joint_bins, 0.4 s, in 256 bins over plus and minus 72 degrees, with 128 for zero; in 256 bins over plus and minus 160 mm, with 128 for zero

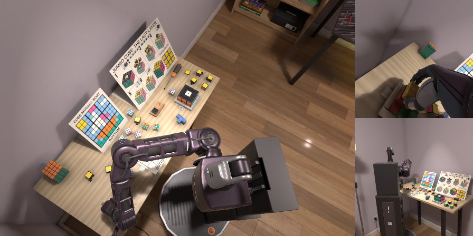R joints 104 -2 -127 99 73 -79 141, 477 31 71, -1 0 -100, 80 -60 -1, 34, tips 13 16 104, 20 63 105, 6 63 105, -9 34 48, -18 34 43. Torso joints 622. Base. Camera 283 111 1239, -12 -39 -91, -99 11 8

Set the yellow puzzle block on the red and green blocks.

124 129 130 127 125 125 128 61 128 128 128 128 128 128 128 128 128 128 128 128 128 128 128 128 128 128 128
